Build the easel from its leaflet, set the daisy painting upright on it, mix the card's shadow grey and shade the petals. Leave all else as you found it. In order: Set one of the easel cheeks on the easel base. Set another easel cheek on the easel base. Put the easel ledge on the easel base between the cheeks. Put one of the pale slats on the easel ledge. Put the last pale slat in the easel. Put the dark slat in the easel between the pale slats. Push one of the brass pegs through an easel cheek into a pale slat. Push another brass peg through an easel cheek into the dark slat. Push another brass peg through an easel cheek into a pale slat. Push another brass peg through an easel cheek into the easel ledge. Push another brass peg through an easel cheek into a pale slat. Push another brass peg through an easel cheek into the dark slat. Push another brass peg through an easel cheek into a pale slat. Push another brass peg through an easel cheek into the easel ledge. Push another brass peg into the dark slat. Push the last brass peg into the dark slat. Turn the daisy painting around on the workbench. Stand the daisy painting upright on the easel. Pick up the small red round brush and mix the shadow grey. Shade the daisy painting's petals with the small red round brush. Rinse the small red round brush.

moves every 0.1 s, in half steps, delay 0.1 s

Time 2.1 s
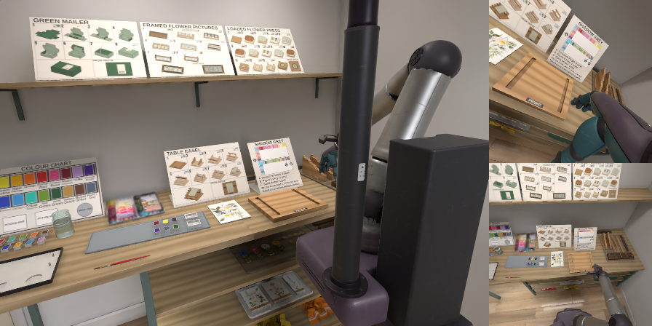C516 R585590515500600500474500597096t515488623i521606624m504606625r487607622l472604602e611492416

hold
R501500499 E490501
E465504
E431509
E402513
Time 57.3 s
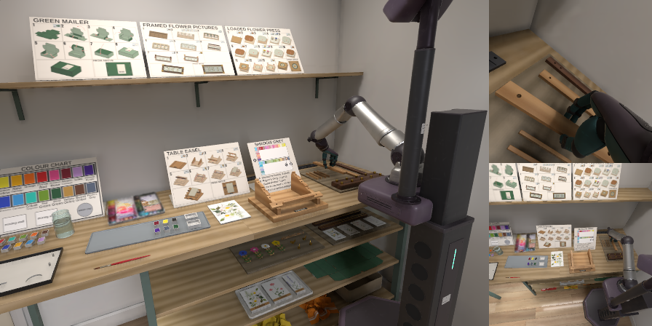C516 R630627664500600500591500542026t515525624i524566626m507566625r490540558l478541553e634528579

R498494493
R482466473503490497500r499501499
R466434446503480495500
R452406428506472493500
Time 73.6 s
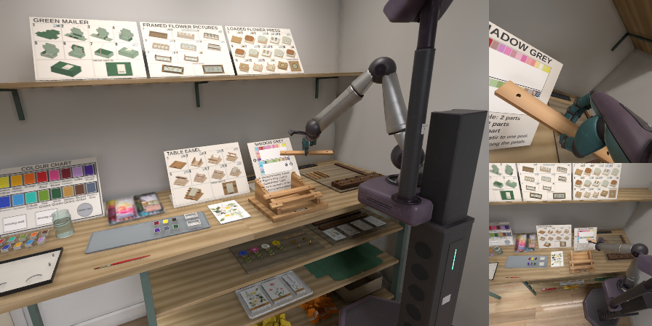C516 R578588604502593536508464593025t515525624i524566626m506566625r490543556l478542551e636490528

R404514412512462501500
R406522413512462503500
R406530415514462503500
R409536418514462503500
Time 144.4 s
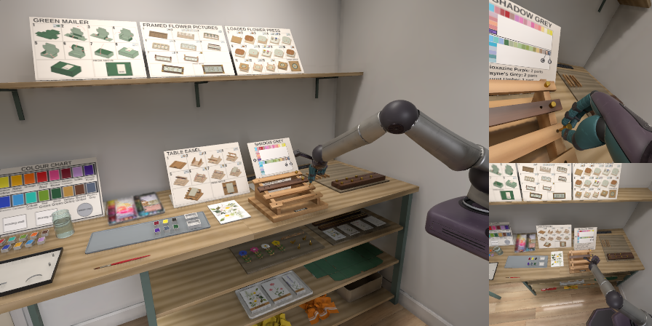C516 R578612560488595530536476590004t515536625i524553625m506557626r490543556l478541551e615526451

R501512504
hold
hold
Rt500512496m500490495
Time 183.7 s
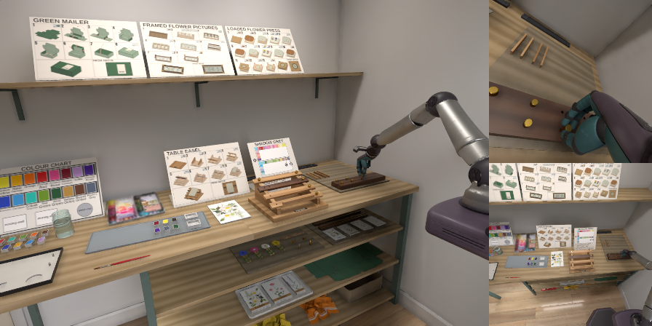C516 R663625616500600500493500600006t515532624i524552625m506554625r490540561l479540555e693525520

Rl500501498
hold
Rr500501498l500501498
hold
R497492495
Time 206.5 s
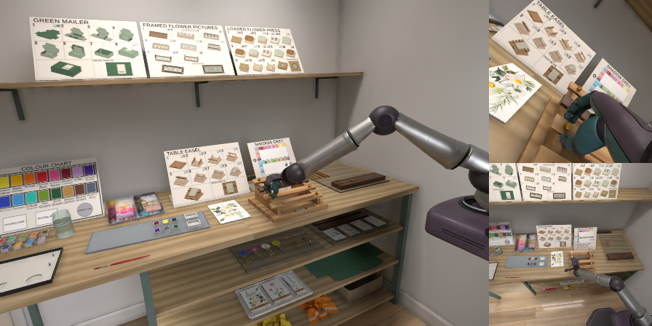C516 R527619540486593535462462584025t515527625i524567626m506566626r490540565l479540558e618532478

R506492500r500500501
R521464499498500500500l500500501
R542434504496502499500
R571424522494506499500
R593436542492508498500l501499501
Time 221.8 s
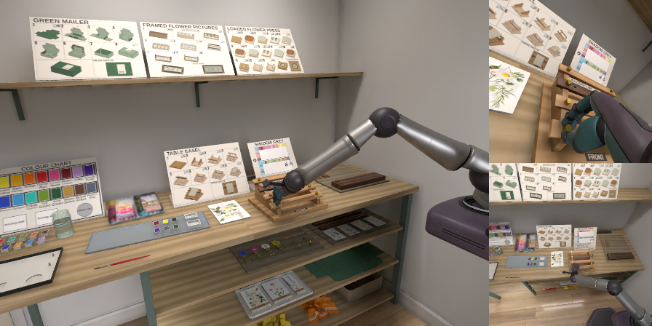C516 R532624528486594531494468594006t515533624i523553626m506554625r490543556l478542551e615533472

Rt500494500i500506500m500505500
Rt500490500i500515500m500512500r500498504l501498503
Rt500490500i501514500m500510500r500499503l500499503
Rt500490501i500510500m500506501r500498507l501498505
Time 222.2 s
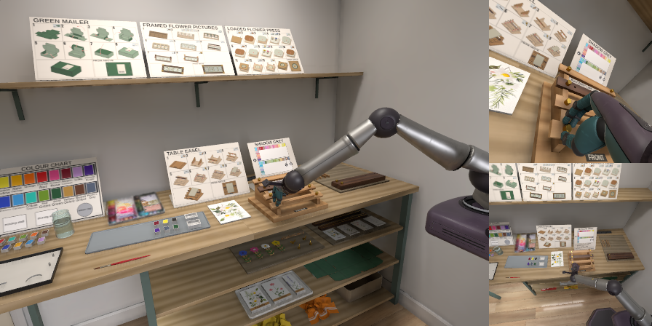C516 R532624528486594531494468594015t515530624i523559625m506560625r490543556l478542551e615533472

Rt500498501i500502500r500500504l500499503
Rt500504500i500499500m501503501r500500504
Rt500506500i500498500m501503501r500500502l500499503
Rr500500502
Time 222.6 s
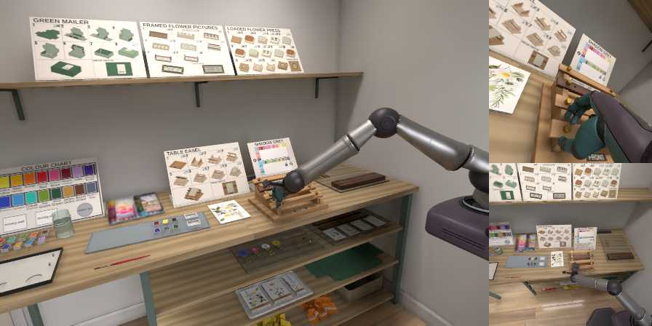C516 R532624528486594531494467594030t515521625i524568625m506564625r490541562l479540556e615533472

Rm501503502r500500502
Rt500503499i500499500m500501501r500499502
R504494499t501507498i500497499m500498500r500499499l501500499
R518466502498500500500t501508498r500500497l501501497
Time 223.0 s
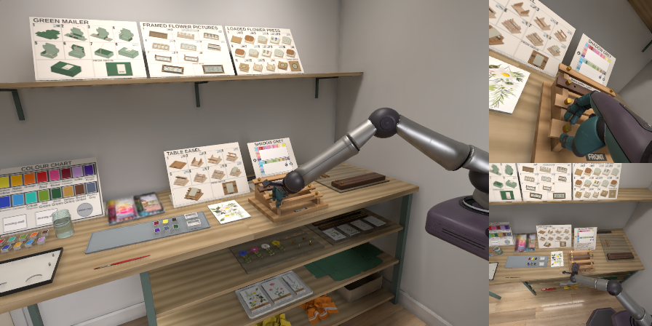C516 R532624528486594532495467594024t515527624i524566625m507565625r490541565l478539559e615533472

R537434509496500499500t500498501i500501501m500502501r500500501l500500501
R560420532494500499500i500502501r500500502l500500502
R579432557493500496500r500500502l500500502
R588450576493500496500r500500501l500500501e566442541
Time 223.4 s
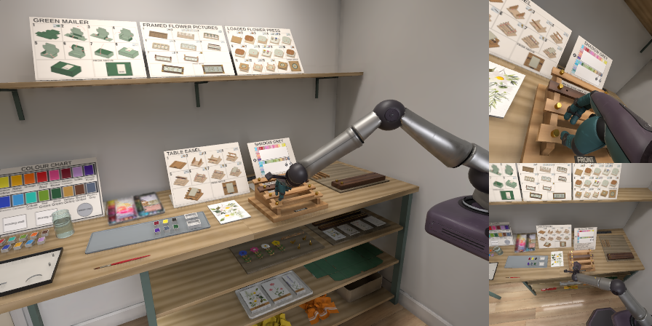C516 R537616529486594530494469595022t515529624i524566625m506566625r490540565l479539559e620525473

R593460583491500496500
R594468585491500496500
R594476585491500496500
R596486586491500496500
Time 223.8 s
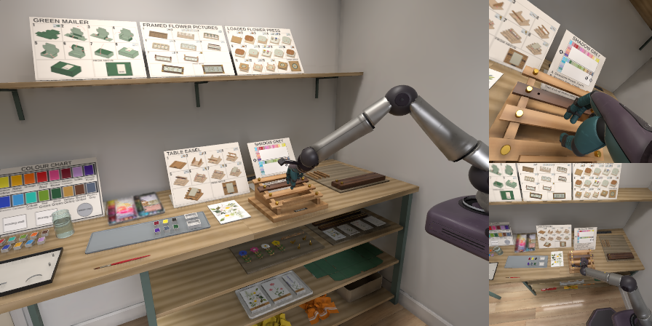C516 R552608543489596525493474596024t515527625i524566625m506566625r490540566l478539559e632515480

R596492588491500496500
R598496588491500496500
R598498588491500496500e554490547
R598498588491500496500
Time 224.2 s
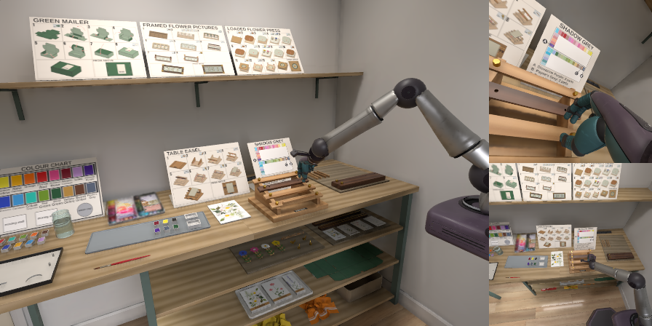C516 R568607558491598520493480598024t515527625i524566625m506566625r490540566l478539559e641511486

R596498588490502498500
R596498588491500496500
R596498588491500496500
R598498588491500496500
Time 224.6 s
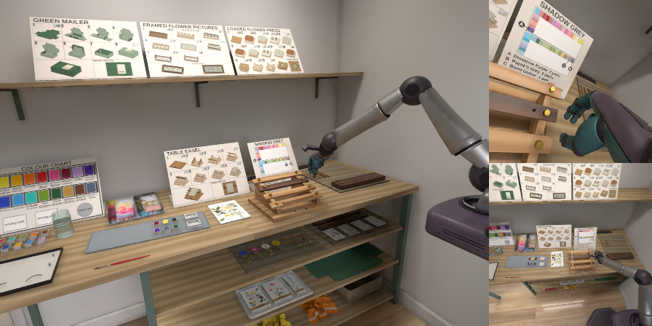C516 R585607573494599514493486599024t515527625i524566625m506566625r490540566l478539559e651510494

R598500586490500498500
R598504586490500498500e562520557
R596512586491500496500e562528559
R594522585493500496500e559538562
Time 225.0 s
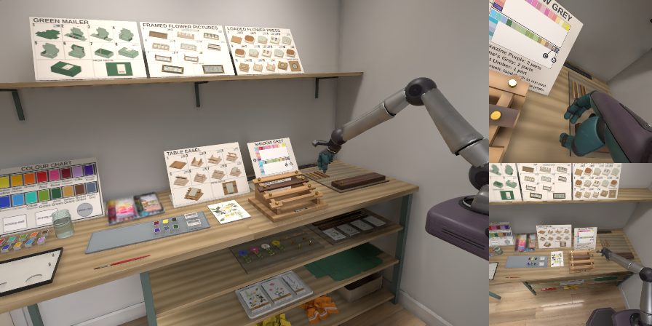C516 R601607588496600508492492599024t515527625i524566625m506566625r490540566l478539559e661511502

R592534585493502496500
R591540582493502496500
R586548577493500496500
R566562558494500499500
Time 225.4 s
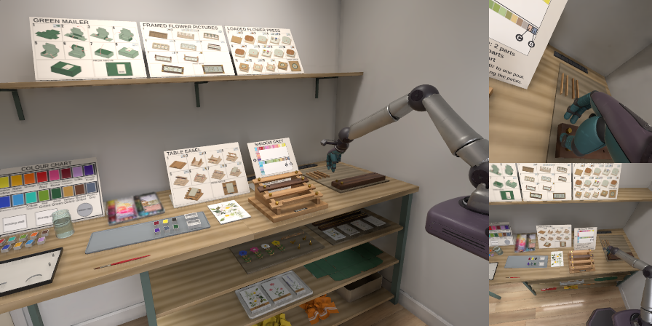C516 R617613603499600503493497600024t515527625i524566625m506566625r490540566l478539559e670518512

R543572535
R519558515498500500500
hold
hold
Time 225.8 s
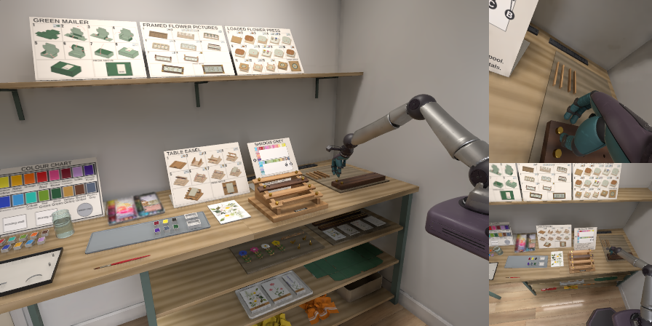C516 R626624611500600500492500600024t515527625i524566625m506566625r490540566l478539559e673527519

hold
hold
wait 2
R499498498
hold
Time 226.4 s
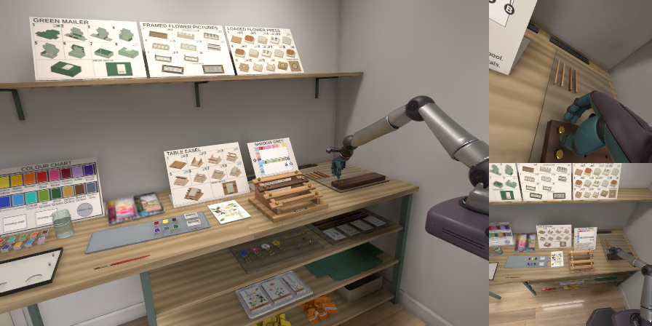C516 R626625611500600500492500600024t515527625i524566625m506566625r490540566l478539559e673528520

hold
hold
R502512499
R502526499
R505536497
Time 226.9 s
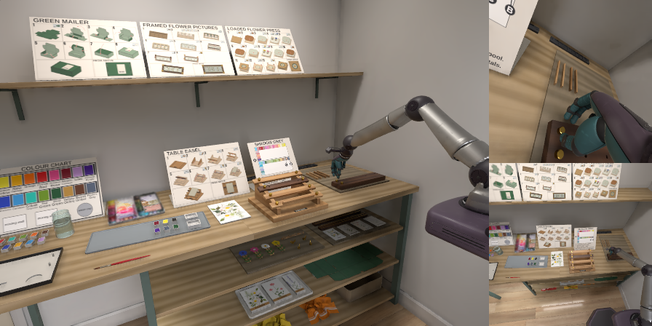C516 R626625611500600500492500600024t515527625i524566625m506566625r490540566l478539559e673528520

R505536497
R503524497
R500512498
hold
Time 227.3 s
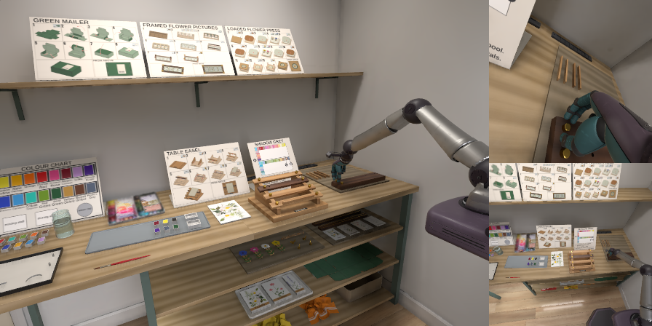C516 R626631611500600500492500600024t515527625i524566625m506566625r490540566l478539559e671531521

Rt500506500i500495500m500495500
hold
Ri500495500m500494500
Rt501507500i500495500m500494500
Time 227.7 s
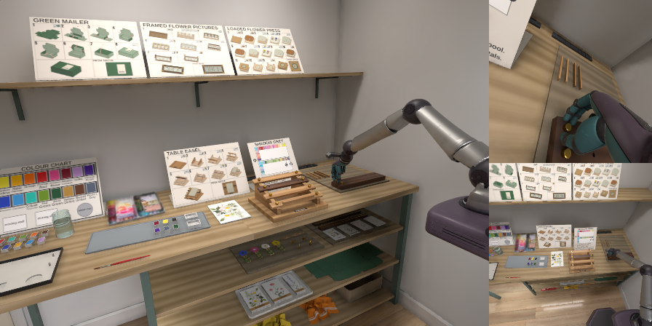C516 R626631611500600500492500600017t515530625i524562625m506562626r490540566l478539559e671531521

Rt500506500i500495500m500494500
Rt500507500i500494500m500494500
Rt500509499i500494500m500494500
Rt500504499i500494500m500499499
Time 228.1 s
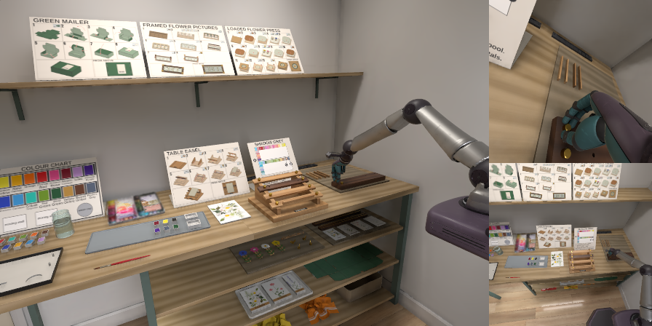C516 R626631611500600500492500600009t515533626i524556626m507557626r490540566l478539559e671531521

Rt501507498i499499499m500497498
Rt501512496i499498498m499495497r500500499l501500499
Rt502516495i499497498m499493497r500500497l501500497
Rt502517495i499495498m499492497
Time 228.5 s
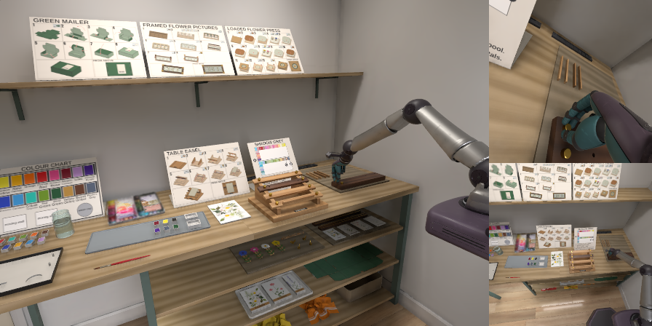C516 R626631611500600500492500600006t515534625i524555625m506556626r490540566l479539559e671531521

R502498499t501515496r500500497
R502482499i498494498r500500497l501500497e511494499
R502460499
R502442499m500492496r500500497
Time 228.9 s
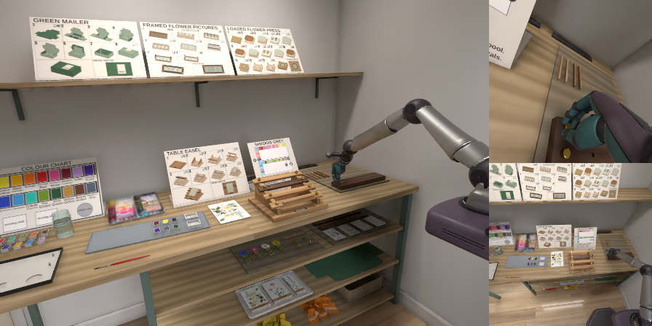C516 R626630611501600500492500600005t515536625i524555626m506556626r490540562l479539555e672531521

R502438499r500500497l500500498
R500456498
Rt500514495r500501497l500501498
hold
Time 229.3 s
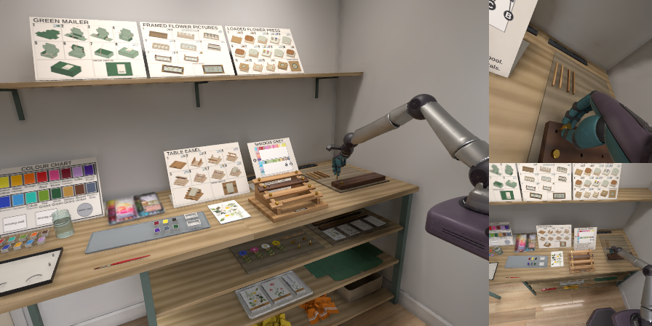C516 R626621611500600500492500600005t515536625i523555626m506556626r491540559l479539553e674526519

hold
hold
R482460483503500503500r499501499l500501499
R461424468507500504500
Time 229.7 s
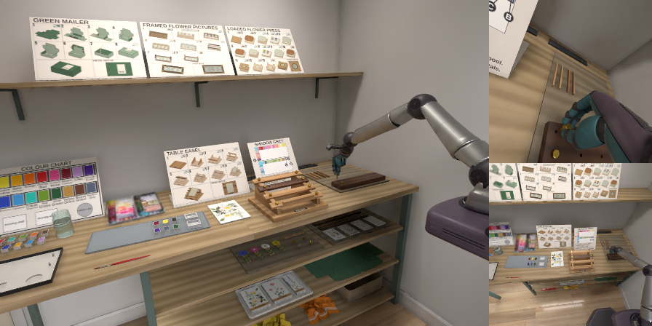C516 R626621611500600500492500600005t515536625i523555626m506556626r491541557l479540552e674526519

R442394452509500504500
R434396444512500503500e478440447
R421418437513500505500r500502499l500501500
R408442430515500506500
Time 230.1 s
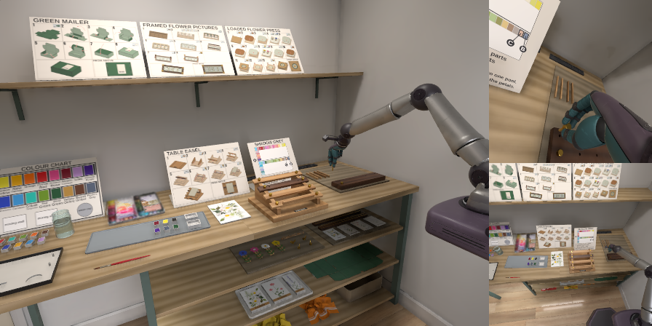C516 R616605603498600506492494600005t515536625i523555626m506556626r490542556l479541551e671516511

R400468421517500506500
R395484418517500506500
R395496416516500508500
R395498416516500508500e429494447
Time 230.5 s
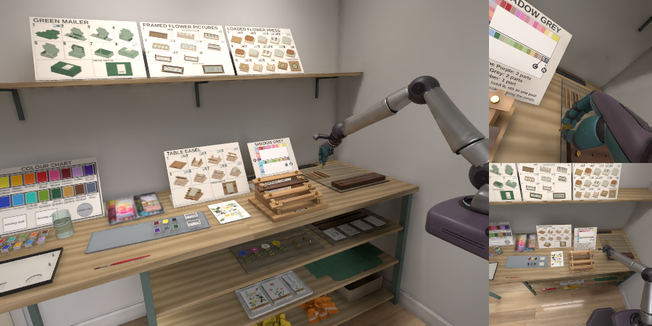C516 R598599591494599516493484598005t515536625i523555626m506556626r490543556l478542551e662510501

R395500416518500509500e430500450
R393498416519500507500
R393500416519500507500
R400502421517500506500t499513496
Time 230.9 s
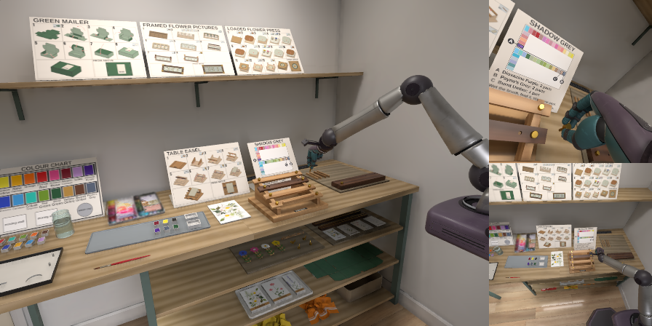C516 R579599577490596526494473596005t515536625i523555626m506556626r490543556l478542551e649509492

R424522450513500505500
R453540480
R481538501
hold
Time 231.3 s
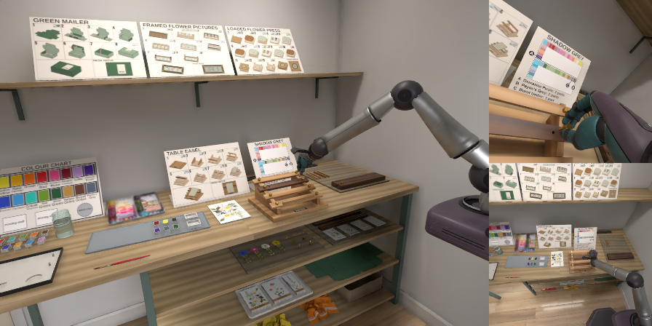C516 R566604569488594533495467594005t514535625i523555625m506556626r490543556l478542551e639513486

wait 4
R504498499
hold
hold
R503506503
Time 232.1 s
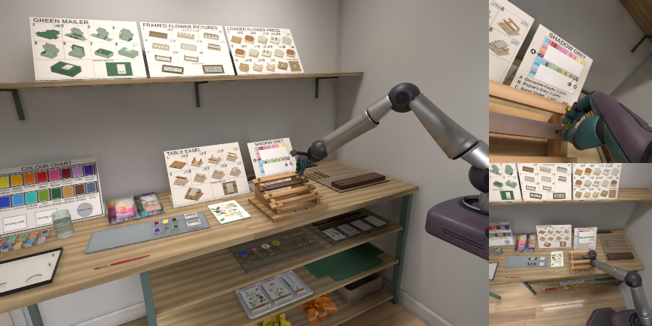C516 R566605570487594533495467594005t514535625i523555625m506556626r490543556l478542551e637514487

R503514505
R500520506
R500518506
R501512502
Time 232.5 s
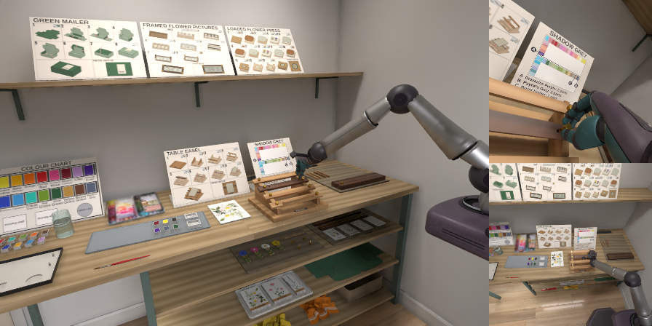C516 R566608571487594533494467594005t514535625i523555625m506556626r490543556l478542551e636516488

hold
hold
hold
R505490497
R506478491
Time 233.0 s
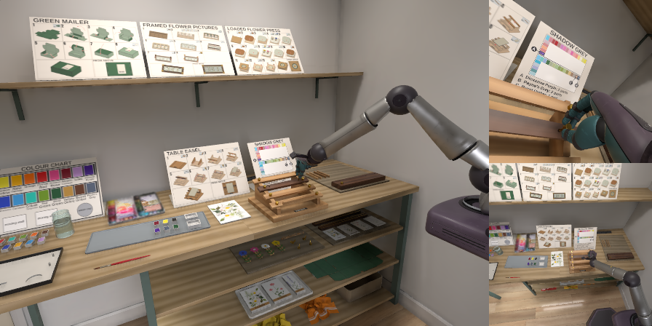C516 R566608571487594533494466594005t514535625i523554625m506556626r490543556l478542551e636517488

R506476491
R506482493
hold
hold
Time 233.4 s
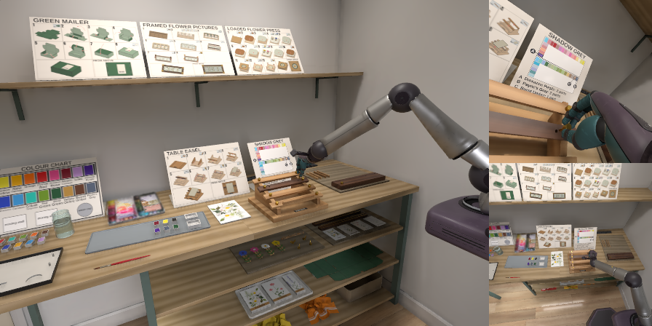C516 R566605570487594533495467594005t514535625i523554625m506556626r490543556l478542551e637515487

hold
R500504502
R497512503
R497518505e493516513
R499518506
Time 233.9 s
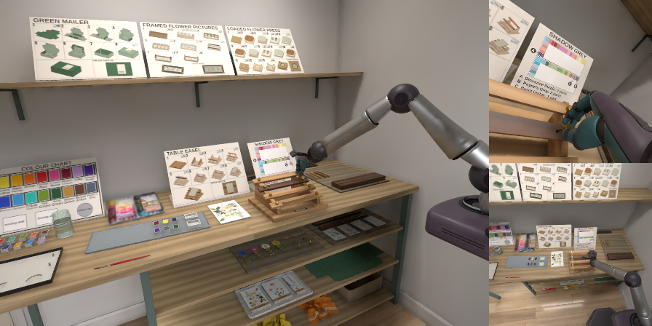C516 R566607570487594533495467594005t514535625i523554625m506556626r490543556l478542551e637515487

R501512504
hold
hold
hold
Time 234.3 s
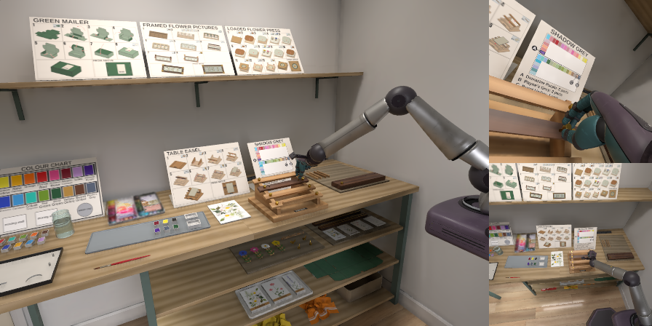C516 R565609571487594533495467594005t514535625i523554625m506556626r490543556l478542551e636517489

R502500499
R502502499
R502506500
R501510502
R501514504
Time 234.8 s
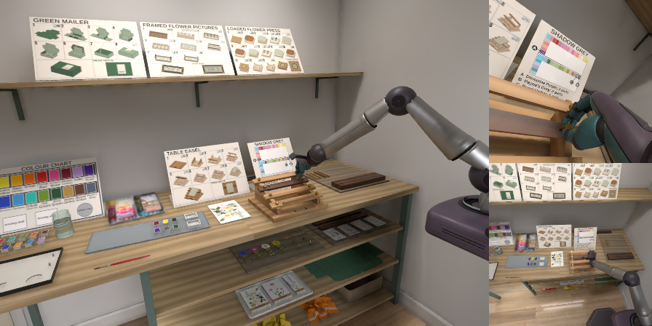C516 R565609571487594533495467594005t514535625i523554625m506556626r490543556l478542551e635517489

R501516504
R501518504
R501516504
hold
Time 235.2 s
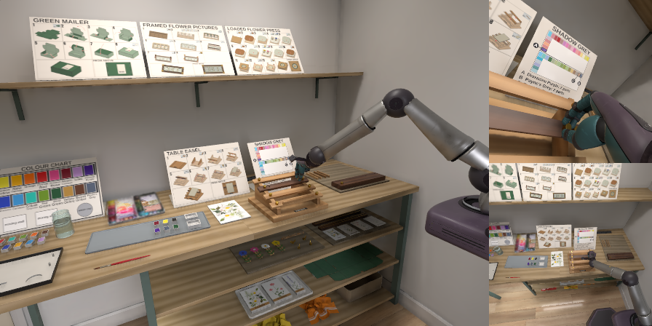C516 R565612572487594533494467594005t514535625i523554625m506556626r490543556l478542551e634519490

R501504502
hold
hold
Rt499510497i500496498m500494497
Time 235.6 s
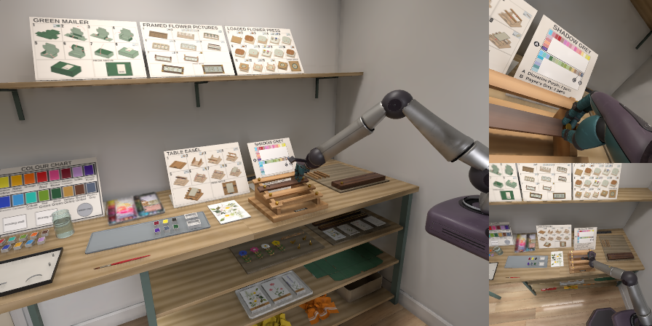C516 R565613572487594533494467594005t514535625i523554625m506556626r490543556l478542551e634520490

Rt500503499i500499499m500498499
Rt500499500i500501500m500501500
Rt500497500i500504501m500503500
Rt500495500i499505501m500505500
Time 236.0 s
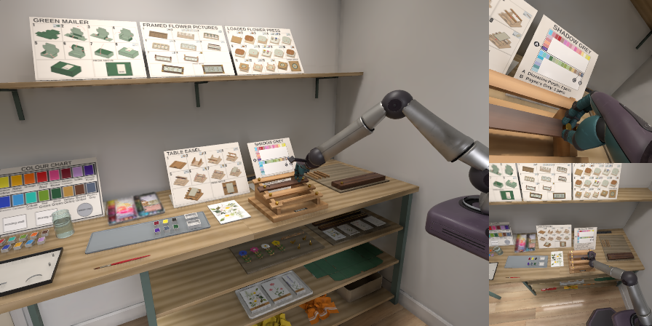C516 R565613572487594532494467594007t514534625i524555625m507557626r490543556l478542551e634520490

Rt501490499i500512500m500510499r500498503l501498502
Rt501489499r500496505l500499503
Rt501490499i500506499m500505499r500499505l501498506
Rt500499500i500501500r500499503l500499505
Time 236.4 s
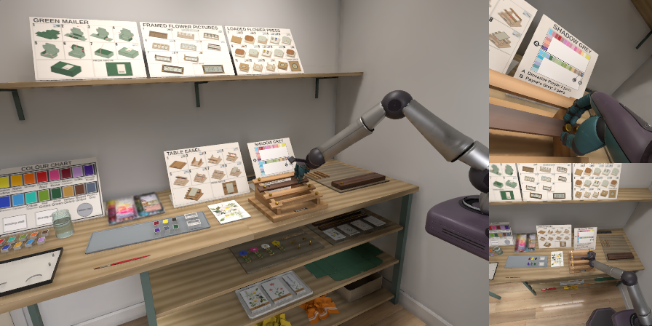C516 R565614573487594532494467594023t515527624i524565626m507565625r490541558l479540553e633521490

Rt500503501m500501501r500500502l500499502
Rr500500502l500500502
Rt500502500r500500502
Rr500500502
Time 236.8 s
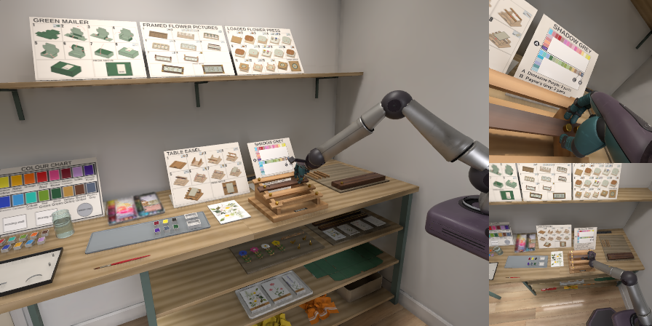C516 R565614573487594533495467594025t515526625i524566626m507566625r490540562l478539557e633521490

Rr500500502l500500502
Rm499501501r500500502
Rr500500502
Rl501500500
hold
R506494500
R519464497498500500500m501501500
R538430497496500499500
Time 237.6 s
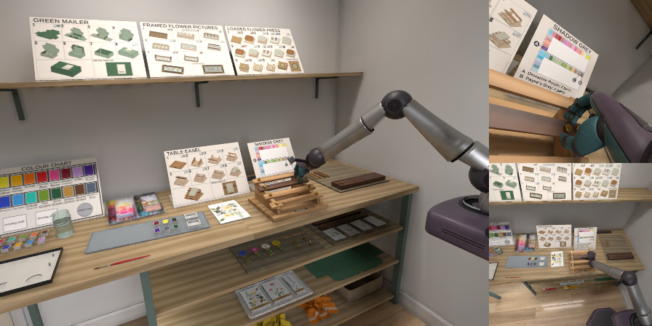C516 R565614573487594533494466594024t515527624i524566626m506566626r490540566l479539559e633520490

R564412510492500498500
R584418527488500497500m500499500
R600442546485500494500
R608462554483500494500e583468529
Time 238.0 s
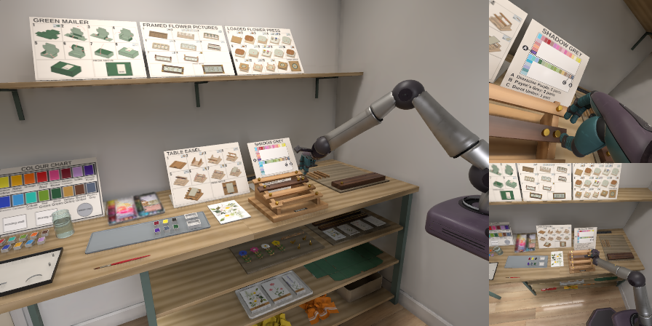C516 R574602574489595529494470595025t515527624i524566626m507567625r490540566l479539559e643511489

R612480557483498494500e582478537
R615488558483500494500
R617494558483500494500
R618498556483500494500
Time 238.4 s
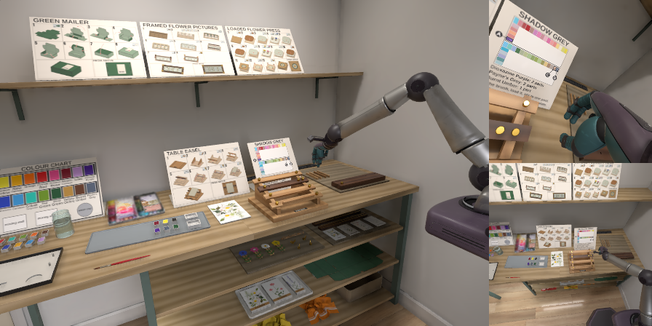C516 R592597583492598520493480598024t515527624i524566626m506566626r490540566l479539559e657506494

R616508556483500494500
R612520555483500494500
R602546552485500494500
R592568546487500495500e548540555
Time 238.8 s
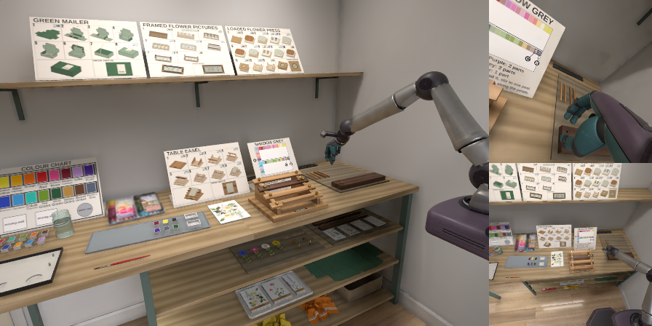C516 R612598593496599509493490599024t515527624i524566626m506566626r490540566l479539559e669507501

R579590538489500495500e535548556
R568598533490500498500e523552555
R548600522e505550547
R530594512496500499500e489546536
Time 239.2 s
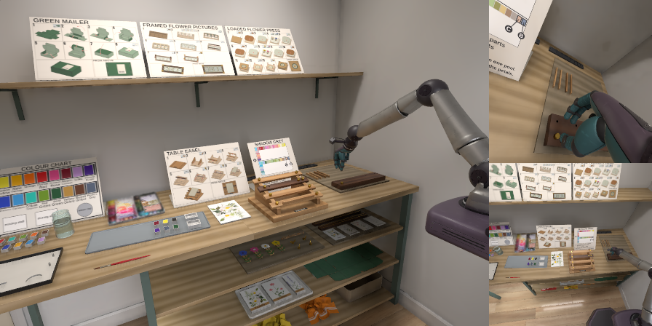C516 R626612600499600502492498600024t515527624i524566626m506566626r490540566l479539559e675514510

R514564503
hold
hold
R500500498
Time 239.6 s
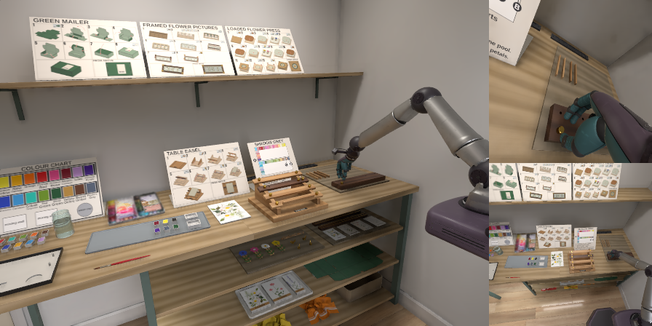C516 R630625602500600500492500600024t515527624i524566626m506566626r490540566l479539559e674520514

hold
R500502498
R502512499
R502524499
